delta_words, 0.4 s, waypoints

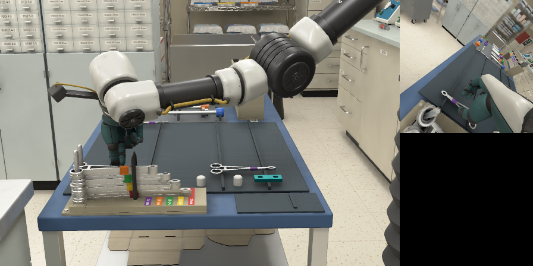R -171 368 957, 0 100 0, -8 0 100, 24, tips 15 27 125, 24 66 125, 6 67 126, -10 40 66, -22 39 60. Base. Camera 426, 0 31 95, 100 1 0

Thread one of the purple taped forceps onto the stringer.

R right 1 down 35 away 1 tipaway 0 open 1t500499500i500500500m500500500r500500500l500500500 B500500500
